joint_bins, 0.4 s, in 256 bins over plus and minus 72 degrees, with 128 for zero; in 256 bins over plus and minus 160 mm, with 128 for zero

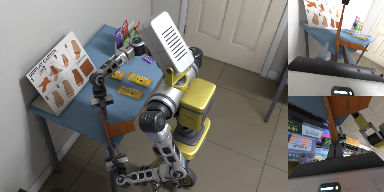R joints 86 -1 -97 77 -65 68 -66, 348 149 920, -37 34 -86, -68 -73 0, 1. L joints -33 -2 25 97 -66 72 -116, 285 209 781, 75 -66 4, -66 -75 -1, 44. Torso joints 411. Base. Camera -318 1042 2363, 29 -59 -76, -88 -47 2

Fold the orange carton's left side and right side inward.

128 128 128 128 128 128 128 0 128 128 128 128 128 128 128 255 128 128 128 128
